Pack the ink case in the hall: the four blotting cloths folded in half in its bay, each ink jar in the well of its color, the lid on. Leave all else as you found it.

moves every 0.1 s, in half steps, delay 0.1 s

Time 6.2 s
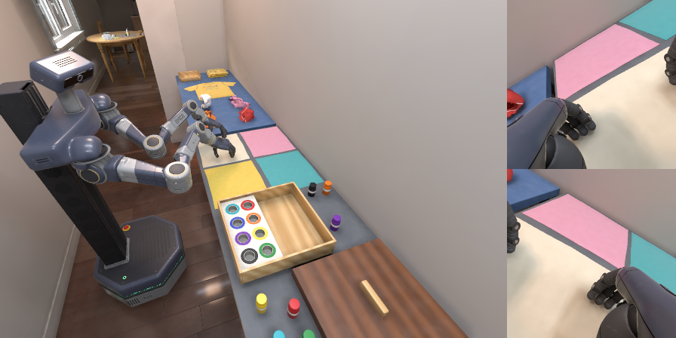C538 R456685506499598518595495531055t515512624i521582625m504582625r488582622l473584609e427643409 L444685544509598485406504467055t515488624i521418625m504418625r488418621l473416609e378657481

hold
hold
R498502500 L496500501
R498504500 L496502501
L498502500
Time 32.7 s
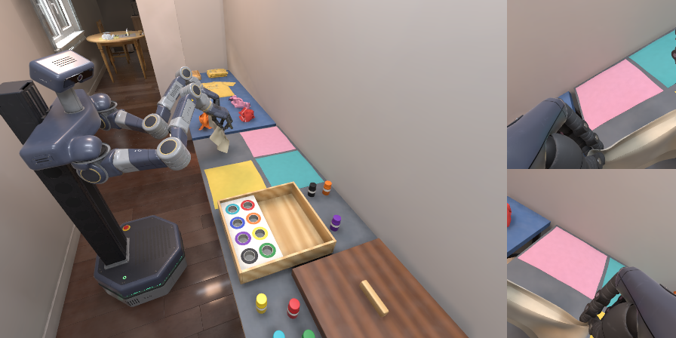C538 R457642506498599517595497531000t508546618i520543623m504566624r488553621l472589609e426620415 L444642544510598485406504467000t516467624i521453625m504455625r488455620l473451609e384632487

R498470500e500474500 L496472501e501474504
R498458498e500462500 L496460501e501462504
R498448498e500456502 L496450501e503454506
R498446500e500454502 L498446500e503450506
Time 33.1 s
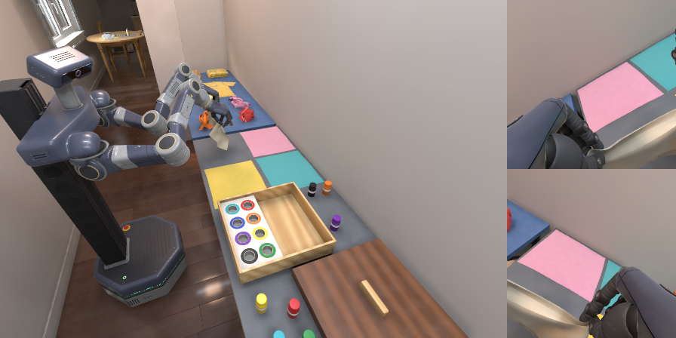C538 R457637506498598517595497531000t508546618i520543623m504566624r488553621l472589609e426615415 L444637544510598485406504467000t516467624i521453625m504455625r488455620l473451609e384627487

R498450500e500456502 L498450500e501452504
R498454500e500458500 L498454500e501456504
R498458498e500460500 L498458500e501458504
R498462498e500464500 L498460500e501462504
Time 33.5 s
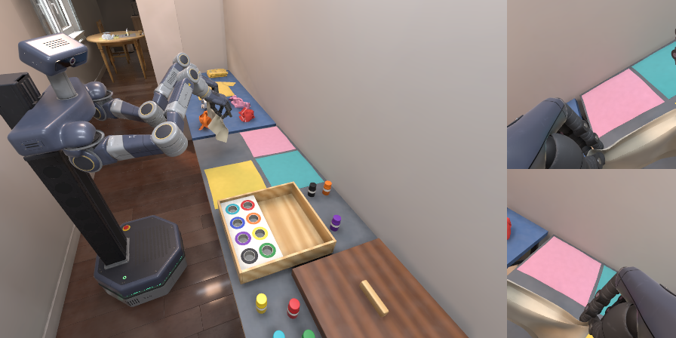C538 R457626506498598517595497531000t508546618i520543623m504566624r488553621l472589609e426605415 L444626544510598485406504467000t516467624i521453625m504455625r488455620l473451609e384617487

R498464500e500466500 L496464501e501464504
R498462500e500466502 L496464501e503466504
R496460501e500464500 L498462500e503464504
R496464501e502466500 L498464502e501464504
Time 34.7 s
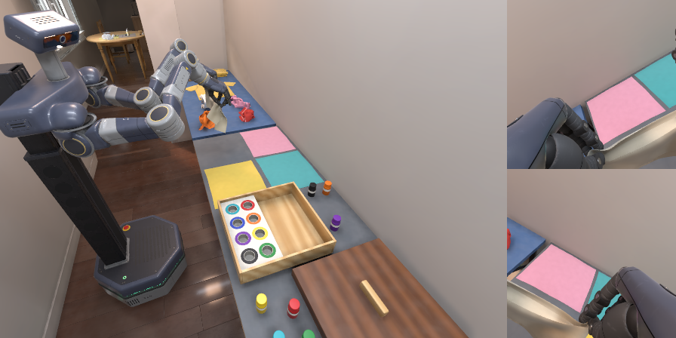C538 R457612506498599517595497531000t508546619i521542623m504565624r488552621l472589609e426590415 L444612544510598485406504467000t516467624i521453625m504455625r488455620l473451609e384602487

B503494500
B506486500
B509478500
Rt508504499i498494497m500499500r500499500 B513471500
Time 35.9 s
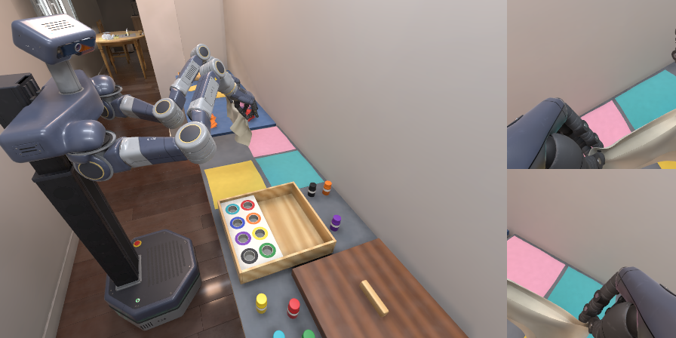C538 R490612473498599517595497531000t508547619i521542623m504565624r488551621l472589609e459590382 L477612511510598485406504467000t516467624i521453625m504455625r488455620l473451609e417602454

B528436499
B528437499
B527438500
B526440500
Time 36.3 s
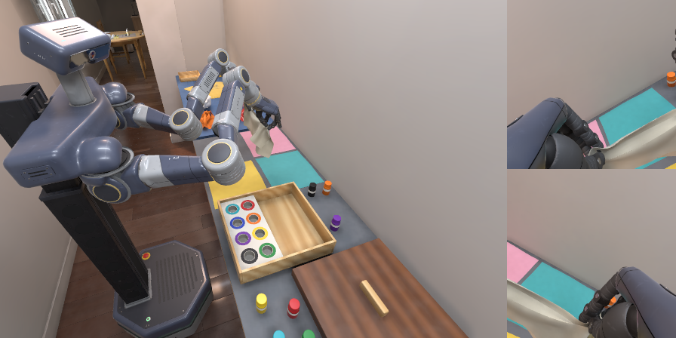C538 R511612451498599517595497531000t508547619i521543623m504565624r488551621l472589609e480590360 L498612488510598485406504468000t516467624i521453625m504455625r488455620l473451609e439602432

B525444500
B523448500
B520453500
B518458499
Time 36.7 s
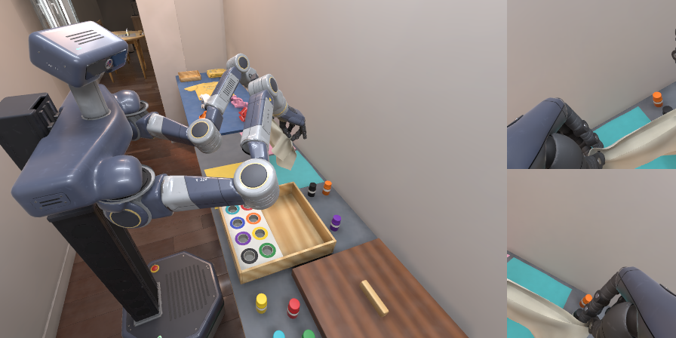C538 R533612429498598517595497531000t508547619i521543623m504565624r488551621l472589609e503590337 L520612467510598485406504468000t516467624i521453625m504455625r488455620l473451609e462602408

B515465499
B512472500
B509479500
B506487500
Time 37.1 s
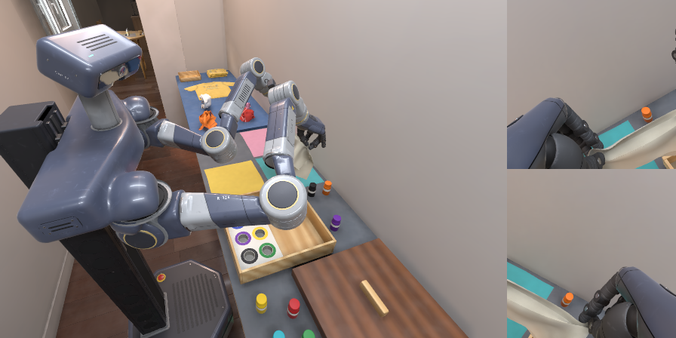C538 R544612418498598517595497531000t508547619i521543623m504565624r488551621l472589609e513590327 L531612455510598485405504468000t516467624i521453625m504455625r488455620l473451609e472602398

B502494500
hold
hold
hold
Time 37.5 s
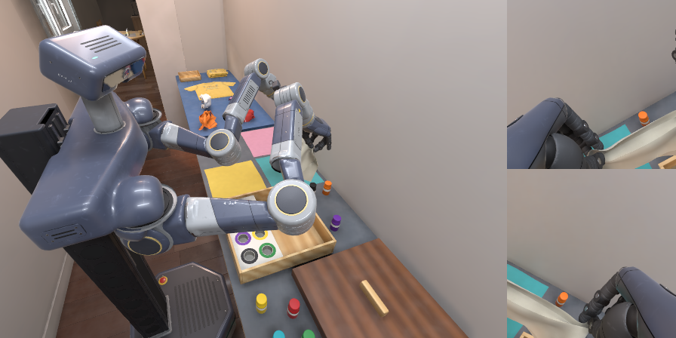C538 R545612416498599517595497531000t508547619i521543623m504565624r488551621l472589609e514590325 L532612454510598485405504468000t516467624i521453625m504455625r488455620l473451609e473602397

hold
R500500498
hold
hold
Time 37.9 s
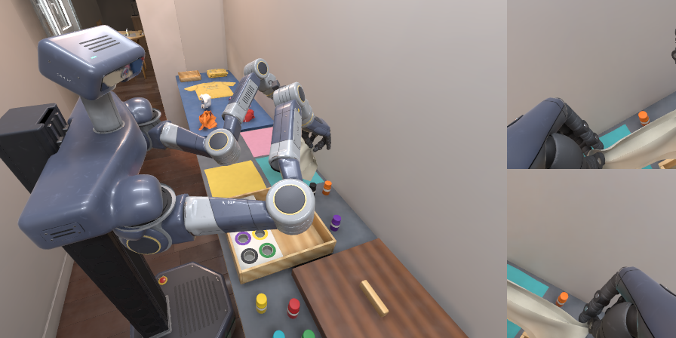C538 R545612416498599517595497531000t508547619i521543623m504565624r488551621l472589609e514590325 L532612454510598485405504468000t516467624i521453625m504455625r488455620l473451609e473602397

hold
hold
R498500484 L496500484
R497502466 L495502466
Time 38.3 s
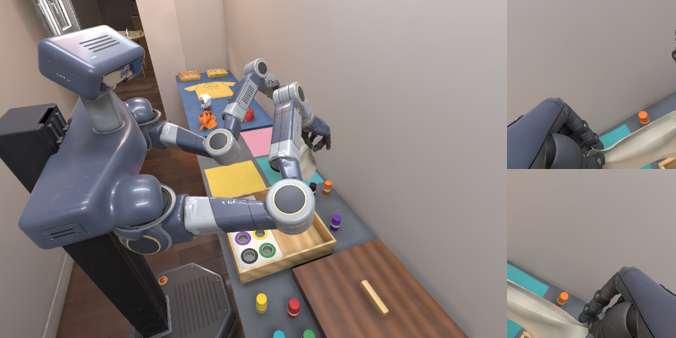C538 R545612416498599517595497531000t508547619i521543623m504565624r488551621l472589609e514590324 L532612454510598485405504468000t516467624i521453625m504455625r488455620l473451609e472603396

R494506444 L494506446
R492510428 L492510430
R489512425e491520426 L487512425
R487514427500498500500t508502500i499494497m500499500e487520427 L485516427
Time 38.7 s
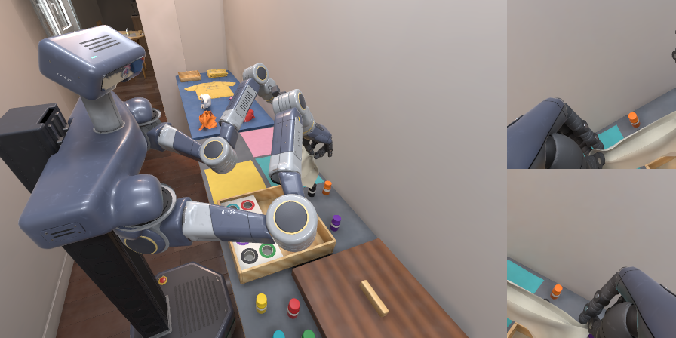C538 R544614403498598517595497530000t508547619i521543623m504565624r488551621l472589609e513594311 L531614441510598485405505468000t516467624i521453625m504455625r488455620l473451609e467607386

R484518430t508500500i499495497e484524432 L484518432t501480493i499512495m501504497
R482522430i498496498e480528434 L482520434498500502500t501482494i499511495m501504498
R478522432e476528433 L476522435t502480493i500512495
R474524435t508503499i498493497r500499500e472528433 L473526437t503476491i502513494m500505497r501501500
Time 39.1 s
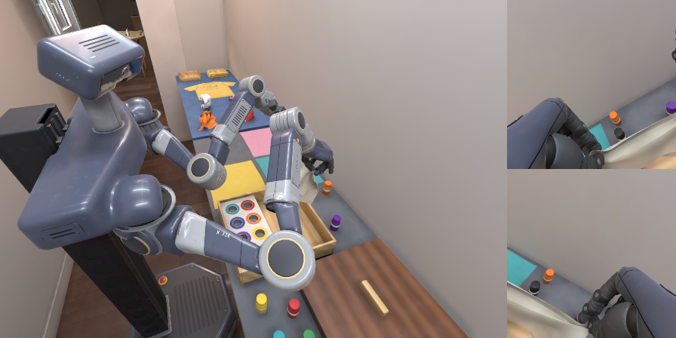C538 R541619387498598518595496531000t508546619i521543623m504564624r488551621l472589609e509600295 L528618425509598485405504468000t515467624i518453624m505455625r488455620l473451609e459614375

R469528438t508502500i499493497 L467530440t503473489i501515493m500506496
R463532443500498502500t508500501i500494497m500501500 L464532445t503470487i499518491m501507496e450534461
R458534449 L459534451t503468485i498520490m502507496r500501499e446534463
R453536456 L451538457t503469485e445540470
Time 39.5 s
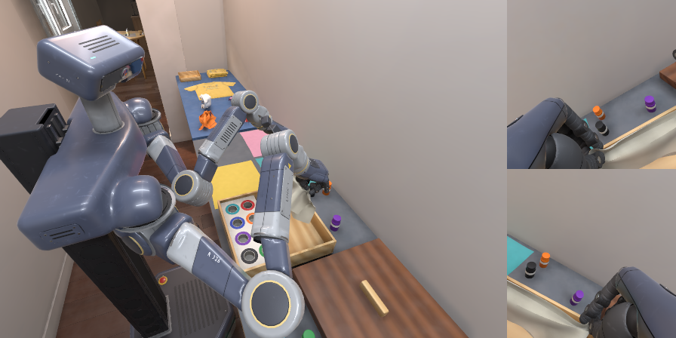C538 R535625375498598518595496532000t508546619i520543623m504564624r488550621l472589609e503605285 L522624413509598485406504467000t516465624i521452625m503457624r489456620l473451609e450620368

R447538465t508503500i498496498m500499500 L445538466t502474489i497516492m501504497e444544476
R441538472t508505498i497494497m500498500r500499500 L442538474t502470487i497518491m501505497e443544480
R438538477t508509497i497492496r500499499l500499500 L440538478t503467484i497520490m502505497e441542484
R439542481t508507497 L441542480t501474489i497517492m501503498r500499501e440544488
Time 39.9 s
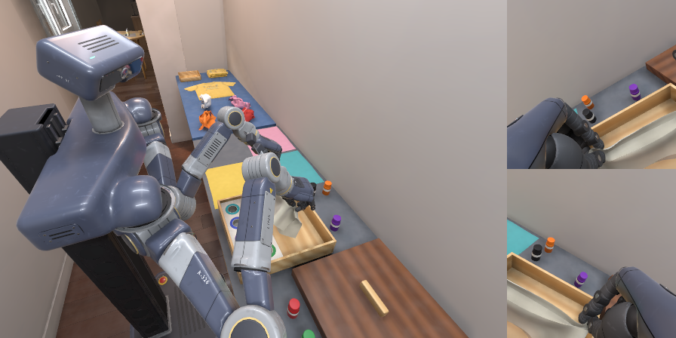C538 R522634366498598518595496532000t509547619i521543623m504564624r488550621l472589609e494614274 L509634404509598485406504467000t517465624i522451625m503457623r488457619l473451609e434632362

R451550485t507500500i499495497m500501500 L449550485e441548496
R466556491r500501501l500499500 L464556491t501481493i499513494m501502499r500498501e448550503
R484550498t507500501 L486552498r500499500e465540509
R498538502t508503500i499493497m500499500 L498540502500498502500t501483494i500513495m501502499
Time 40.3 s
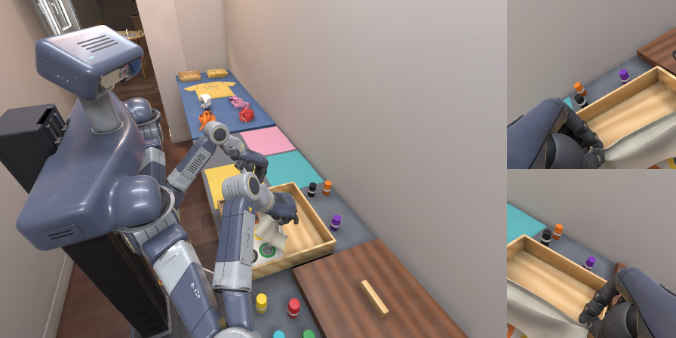C538 R513645363497598518595497532000t509547618i521543622m504564624r488550621l472587609e488622271 L500645401509598485405504468000t516465624i518451625m504457624r488455620l473451609e423642362

R502520502t508507498i498492496r500499499l500499500 L501520504t501480492i502515494
Rt508510496i497490495m500497499r500498499 L498506502500500500500t501481493i501514494r500499500
Rt507507496i496493496m500498499 Lt499485495i499512495m500502499
Rt505498501i498497498m500501500r500501500 Li497510496
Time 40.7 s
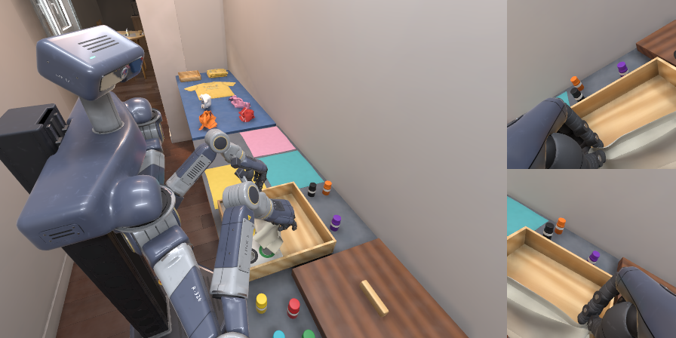C538 R514649364497598518595497532000t511551617i521540622m504562623r488549620l472586609e487623271 L501649402509598485406503467000t518465624i525453625m504457624r488455620l473451609e422644363

Rt505495503i499498499m500502501r500501501 Lr499499501
Rt505497502i499497499 Lt501483494i498512495
R498500500t505496502i499498499r500501500 Lt500485494i498511495
Rr500499500 Lr500501500
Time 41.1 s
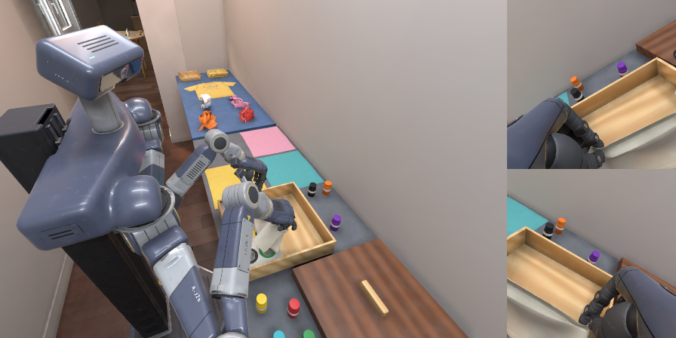C538 R514649364497598518595497532000t510551617i520540622m504564624r488550621l472586609e487623271 L501649402509598485406503467000t516464624i521451625m504457624r488454621l473451609e422643363

Rt506498501i499497498 Lt501483494i501513495
Rt507498502r499500500 Lt500485494i499511495
Rr500499500 Lt500485495
hold
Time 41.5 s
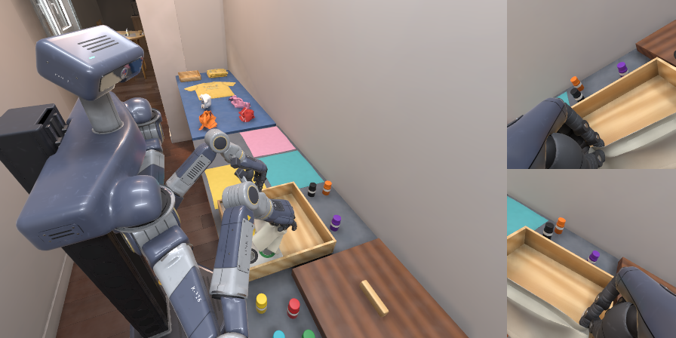C538 R514649364497598518595497532000t508547618i519537620m504564624r488549621l472586609e487623271 L501649402509598485406503467000t517464623i524451625m504457624r488455621l473451609e422643363

Ri501501501 Li496511495
hold
hold
hold
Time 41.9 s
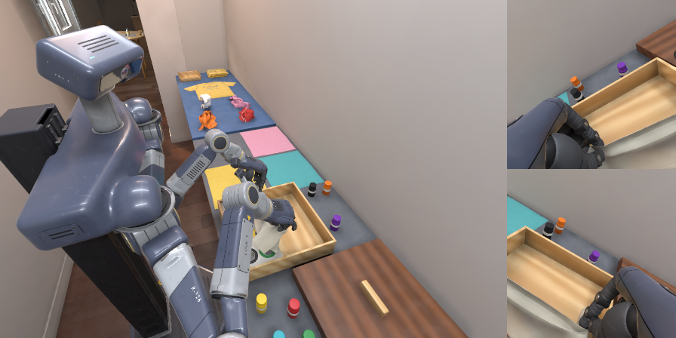C538 R514649364497598518595497532000t510548619i520537620m504564624r488548621l472586609e487623271 L501649402509598485406503467000t517463623i521450625m504456624r488455621l473451609e422643363

hold
hold
hold
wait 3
R505504503 L505506503
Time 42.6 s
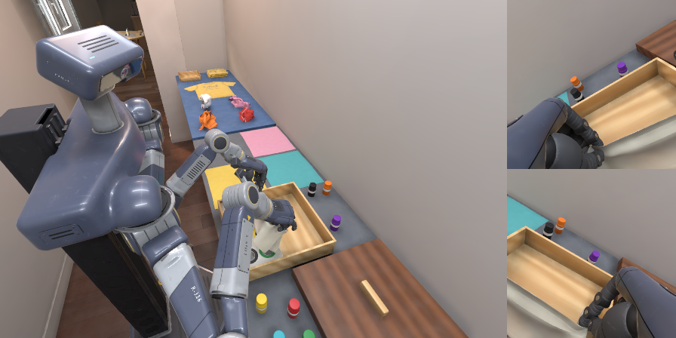C538 R514649364497598518595497532000t511548619i520538621m504564624r488548621l472586609e487623271 L501649402509598485406503467000t517463623i521450625m504456624r488455621l473451609e422643363

R511512506e500502500 L513514506
R520522509e500506502 L520522509
R526528510t506500500i500499500r500499500 L526528512
R530530512t506504498i499498498m500499499l500499500 L528530514
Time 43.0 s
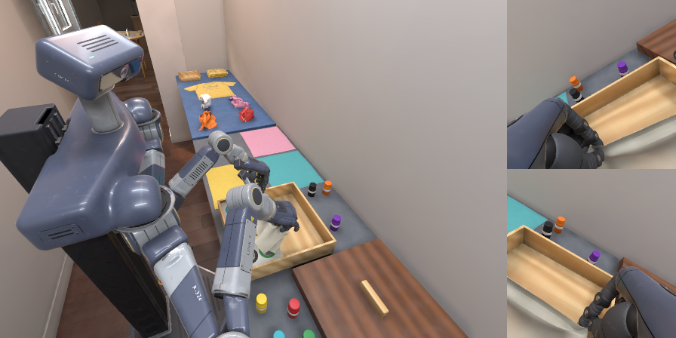C538 R517653365497598518595497532000t511548619i520538621m504564624r488548621l472586609e487625272 L504653403509598485406503467000t517463623i521450625m504456624r488455621l473451609e424645365

R530530512500500498500t506507497i499496498m500498499r500498499 L528530512t501485494i498513494r500501500
R528528512t507511495i498495497m500497499r500498499 L528530512t501481492i498515493m501503498
R528528512t507513493i498494496m500497499r500498499l500499500 L530528512t501483493i499515494
R530528512t508515492i498491495m500497499r500498499l500498500 L530528512t500487495i500513495m501502499
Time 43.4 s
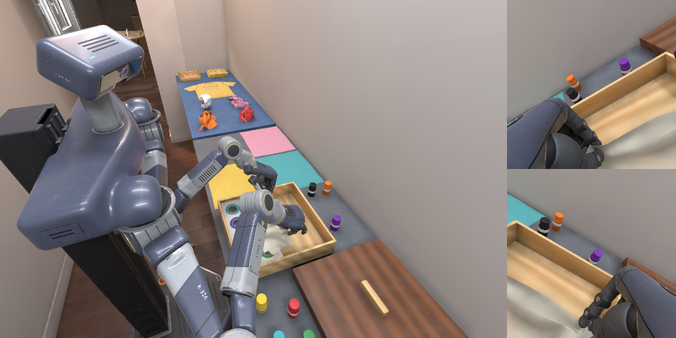C538 R524659367497598517595497532000t511549618i520538621m504562623r488547620l472585609e488628273 L511659405508598485406503467000t516463623i519450625m504456624r488455621l473451609e426647367

R530528512t504489507i501510504m500500502r500501502l500496500e508508511 L530528512
R530528512l500496500 L528530512t500486495
R528528512t505491506i501512504m500499502r500505501l500496500 L528530512e516502510
R528530512t505496504m500497501l500496500 L528530512e516500510
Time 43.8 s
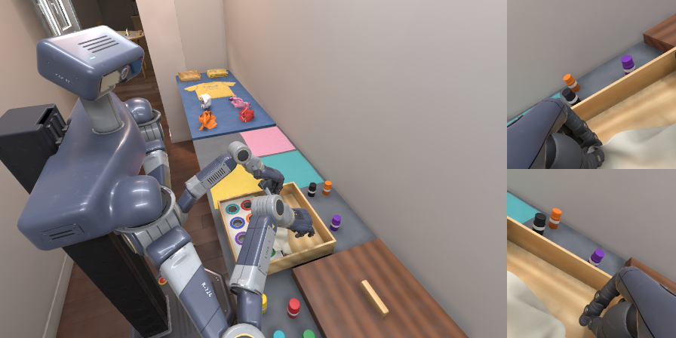C538 R532667370497598517595497532000t510547621i520541622m504562625r488547622l472581609e490631277 L518667408508598485406503467000t516464623i519450625m505456624r488456621l473451609e431649370

R524526511t505496503m500496500l500496500 L526524510
R511514506m500494500l500496500 L513514506
Rt504494502i501507503m500494499l500496500
Ri502506503m500493499l500495500
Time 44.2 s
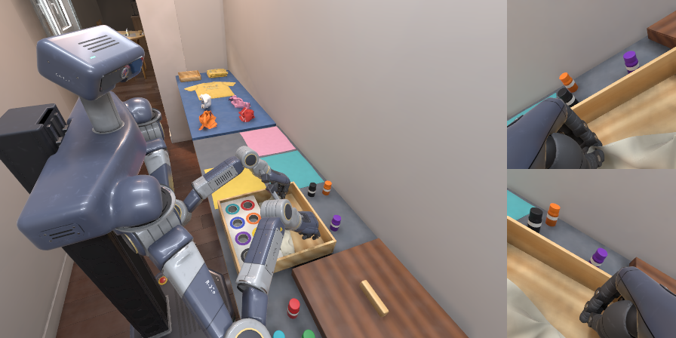C538 R536671371497598518595497532000t510549622i520544623m504559626r488550621l472576609e491633278 L523671409508598485406503467000t516464623i519450625m505456624r488456621l473451609e432649372

R496498501t504494502i502506503m500492499l500495500
Rt504499500i501503501m501497498l501491500 L498500502
Rm501498498l501484500
R496502501498500502500t503501499i500501500m501500498r499502501l499490500
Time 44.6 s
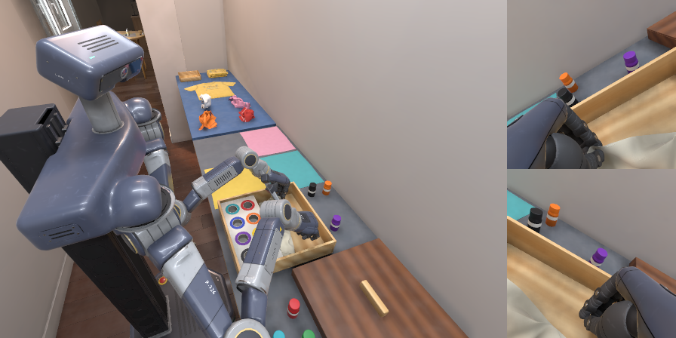C538 R536671371498598518595497532000t511544623i522549625m504554626r488550621l472569609e491633278 L523671409509598485406503467000t516464623i519450625m505456624r488456621l473451609e432649372

R488508498495498509500t502493501i501507502m500504500r499508501l500497500
R481512495494496515500t502484502i501515502m500508500r500513501l500507500
R481516493493496519500t502481501i501515501m500512500r500516500l500507500
R481518495493496521500i500515500l501508500
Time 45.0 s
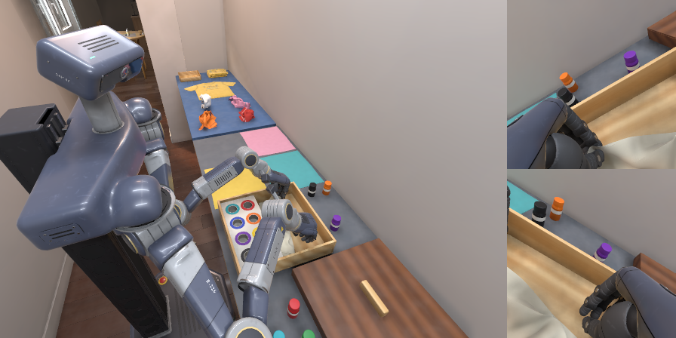C538 R533674370489598514594505534010t513535624i523559627m504561625r487560622l472563610e492631279 L523671409509598485406503467000t516464623i519450625m505456624r488456621l473451609e432649372

R481518497493496521500i499507499l501506500
R485518496494498517500m500502500
R487518496i499500499
R487518496498500502500t501500500i499499499
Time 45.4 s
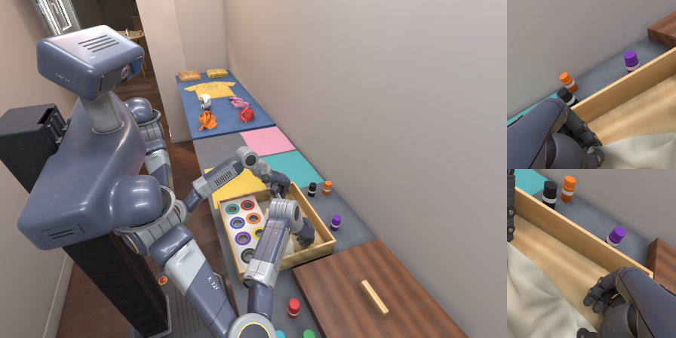C538 R530678369476597510592519535028t514525624i522569626m504568625r487569622l473570610e493631280 L523671409509598485406503467000t516464623i519450625m505456624r488456621l473451609e432649372

R490514497t501501501e498500498
R492512501i499500500
R496510501
R498506500
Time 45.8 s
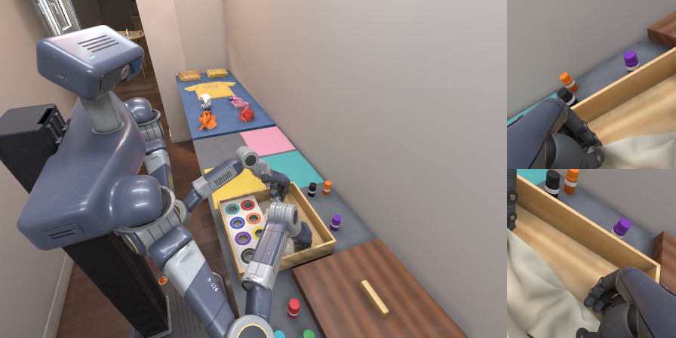C538 R528681368475596509591520535028t515525624i521568625m504568625r487569622l473570610e492632279 L523671409509598485406503467000t516464623i519450625m505456624r488456621l473451609e432649372

hold
hold
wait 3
R496498503
L496496503
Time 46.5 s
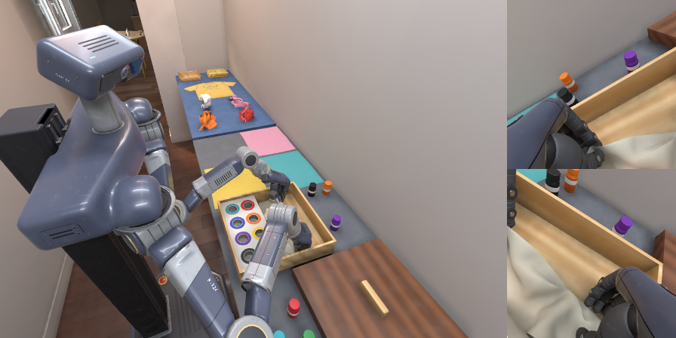C538 R528682368475596509592520535028t515526625i521569625m504568625r487569622l473570610e492633279 L523671409509598485406503467000t516464623i519450625m505456624r488456621l473451609e432649372

hold
L498498500
hold
R498500500t500506500i500495500m500495500r500494500l500495500
R498504500501500496500
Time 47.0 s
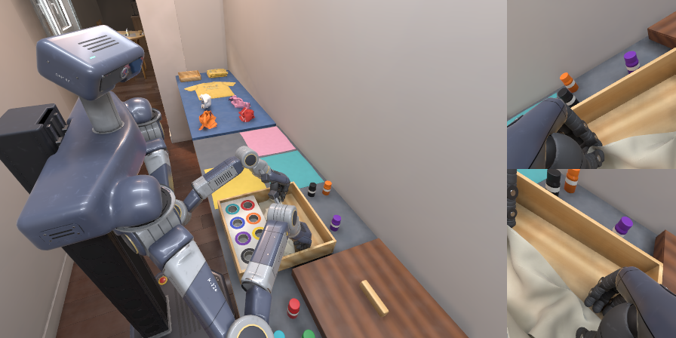C538 R528682369475596509591520535027t515526625i521568625m504568625r487569622l473570610e492633279 L523671409509598485406503467000t516464623i519450625m505456624r488456621l473451609e432649372

R498504500503500493500t500506500i500495500m500495500r500494500l500495499
Rt500506500i500495500m500495500r500494500l500494499
R498498500500502498500t500505500i500495500m500495500r500494500l500495500
Rt500505500i500495500m500495500r500494500l500496500
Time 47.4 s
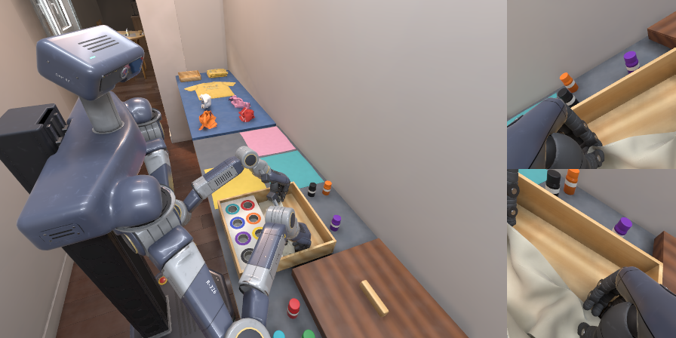C538 R528683368478597511592517535014t515533625i521562625m504562625r487562622l473564609e490634278 L523671409509598485406503467000t516464623i519450625m505456624r488456621l473451609e432649372

Rt500506500i500495500m500495500r500494500l500496500
Rt500506500i500495500m500495500r500494500l500495500
Rt500506500i500494500m500495500r500494499l500495500
Rt500507500i500494500m500495500r500493499l500495500
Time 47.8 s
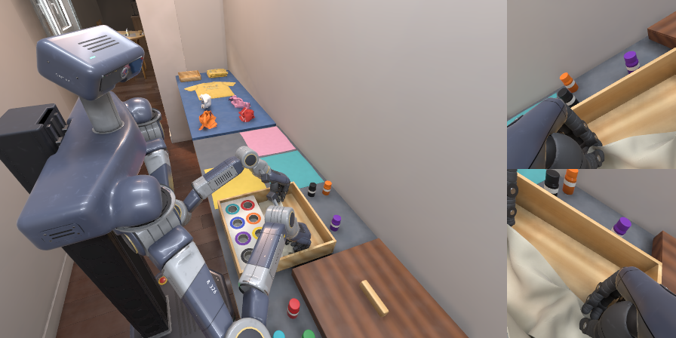C538 R528683368478597510592517534000t515540625i521556626m504555625r487553622l472557609e490634279 L523671409509598485406503467000t516464623i519450625m505456624r488456621l473451609e432649372

Ri500494499m500495500l500495500
Rt500507499i500492498m500494500l500495500
R498496502500500498500t500510497i500495498m500498499l500496500
R498492502501500496500t502523491i499488495m500495496
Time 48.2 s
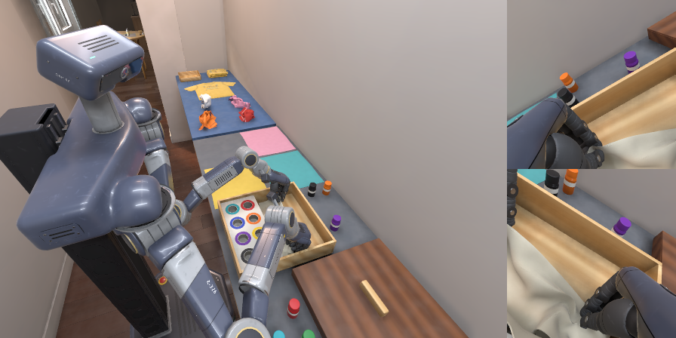C538 R528683368478597511592517534000t515542626i521552626m504551626r487547621l472552609e490634279 L523671409509598485406503467000t516464623i519450625m505456624r488456621l473451609e432649372

R500488502503500493500t504536482i497481491m501492494
R505484503503502493500t507542477i497478489m501490494
R509478505503502492500i496480490
R511476506502502488500t506537479
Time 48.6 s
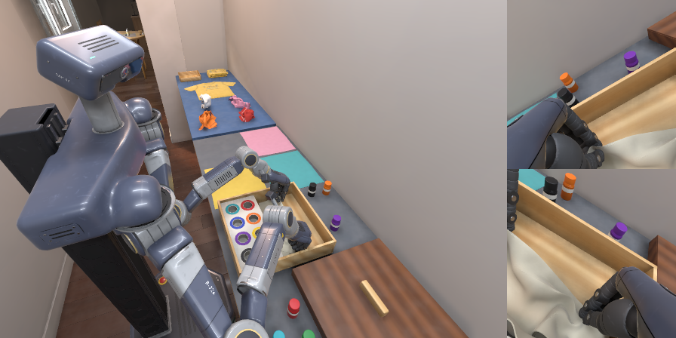C538 R529681369482598512593513534000t514548624i523550626m505551625r487547621l472549609e490634278 L523671409509598485406503467000t516464623i519450625m505456624r488456621l473451609e432649372

R515476508504502487500i496478489
R516476510505502489500i496478489
R511484506t501494501i498500500m499499500r500504500l500504500
hold
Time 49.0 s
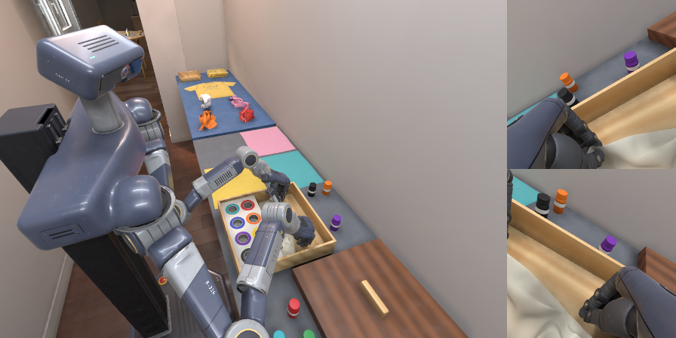C538 R533675371491598515594503533000t514550624i522551626m505551625r487547621l472549609e491633279 L523671409509598485406503467000t516464623i519450625m505456624r488456621l473451609e432649372

hold
Rt502507497i499494498m500497499
Rm500498499
Rt502505498i500496498m500499499
Rt501501499i500498499m499500500
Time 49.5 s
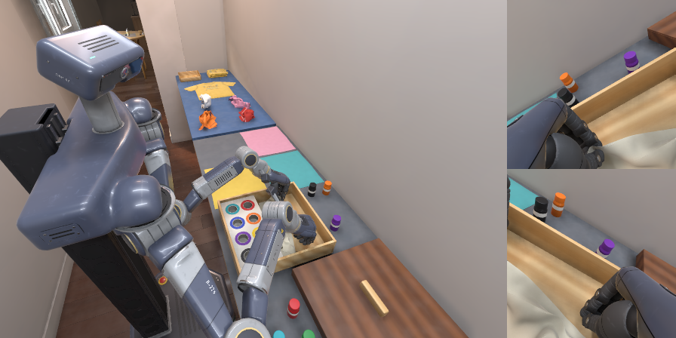C538 R534675371491598515594503533000t514545624i521552626m504550625r487551621l472553609e491633279 L523671409509598485406503467000t516464623i519450625m505456624r488456621l473451609e432649372

Rt501500499
Rt501502499i500498499
hold
Rt501503499m501500500
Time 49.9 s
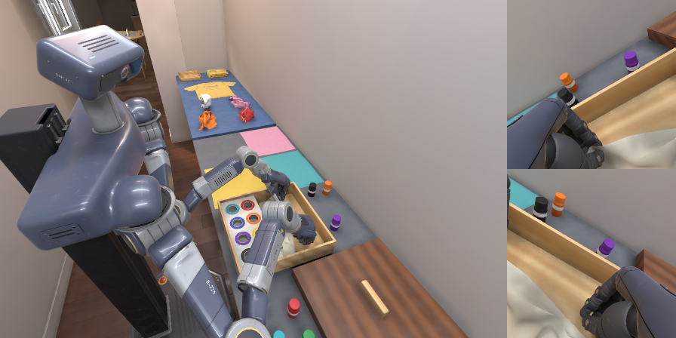C538 R534675371491598515594503533000t514543624i522551626m503550625r487551621l472553609e491633279 L523671409509598485406503467000t516464623i519450625m505456624r488456621l473451609e432649372

R496500501500500498500t501502499
R492502497501500496500t501495500i500505501m500506500r500506501l500506501
R485504496501502494500t501484501i501514502m500514501r501511500l498513501
R483508496501502496500t500479501i501514500m500517502r500515500l500516500e487508492
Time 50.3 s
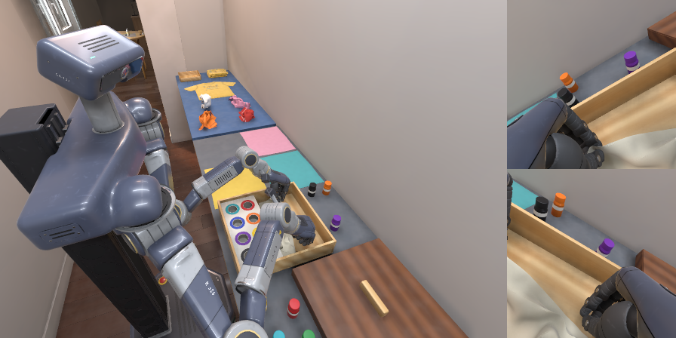C538 R532676370494599516595501532003t514538624i522557626m504556625r487556622l471559610e489635278 L523671409509598485406503467000t516464623i519450625m505456624r488456621l473451609e432649372

R485512496i500515499m500513500r501510499l501510499e489504492
R488514498t500492500i499509499m500508499r500510500l501507499
R490514497i499505500l501505500
R492514499
